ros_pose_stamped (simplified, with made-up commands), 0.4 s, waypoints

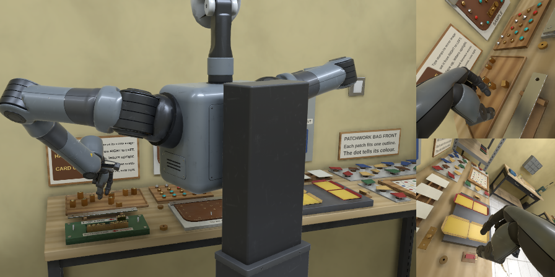R 318 -457 223, 1 0 -100, -65 -76 -1, 12, tips 16 26 123, 25 66 125, 6 44 75, -13 40 67. L 588 79 76, 18 6 -98, -69 72 -8, 13, tips 17 -26 123, 25 -67 125, 6 -44 74, -13 -40 66. Base. Camera -787 705 578, 77 -61 -21, -62 -78 0
right_pose: {position: {x: 0.3181, y: -0.4566, z: 0.2233}, orientation: {x: -0.939, y: 0.344, z: -0.005, w: 0.001}}
right_gripper: {position: 0.0121}
right_thumb: {thumb_x: 0.0164, thumb_y: 0.0265, thumb_z: 0.1234}
right_index: {index_x: 0.0253, index_y: 0.0663, index_z: 0.1250}
right_middle: {middle_x: 0.0056, middle_y: 0.0439, middle_z: 0.0748}
right_ring: {ring_x: -0.0131, ring_y: 0.0403, ring_z: 0.0668}
left_pose: {position: {x: 0.5877, y: 0.0786, z: 0.0757}, orientation: {x: -0.374, y: 0.922, z: -0.004, w: 0.096}}
left_gripper: {position: 0.0131}
left_thumb: {thumb_x: 0.0168, thumb_y: -0.0257, thumb_z: 0.1233}
left_index: {index_x: 0.0253, index_y: -0.0670, index_z: 0.1252}
left_middle: {middle_x: 0.0056, middle_y: -0.0435, middle_z: 0.0742}
left_ring: {ring_x: -0.0131, ring_y: -0.0398, ring_z: 0.0661}
base: {forward: 0.0000, left: 0.0000, turn_left: 0.000}

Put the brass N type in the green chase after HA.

right_pose: {position: {x: 0.3183, y: -0.4568, z: 0.2230}, orientation: {x: -0.939, y: 0.344, z: -0.004, w: 0.001}}
right_gripper: {position: 0.0130}
right_thumb: {thumb_x: 0.0165, thumb_y: 0.0262, thumb_z: 0.1235}
right_index: {index_x: 0.0249, index_y: 0.0669, index_z: 0.1249}
right_middle: {middle_x: 0.0056, middle_y: 0.0439, middle_z: 0.0744}
right_ring: {ring_x: -0.0133, ring_y: 0.0403, ring_z: 0.0669}
left_pose: {position: {x: 0.6678, y: 0.0703, z: 0.0749}, orientation: {x: -0.129, y: 0.980, z: -0.038, w: 0.149}}
left_gripper: {position: 0.0135}
left_thumb: {thumb_x: 0.0167, thumb_y: -0.0258, thumb_z: 0.1233}
left_index: {index_x: 0.0258, index_y: -0.0670, index_z: 0.1252}
left_middle: {middle_x: 0.0056, middle_y: -0.0435, middle_z: 0.0744}
left_ring: {ring_x: -0.0133, ring_y: -0.0400, ring_z: 0.0658}
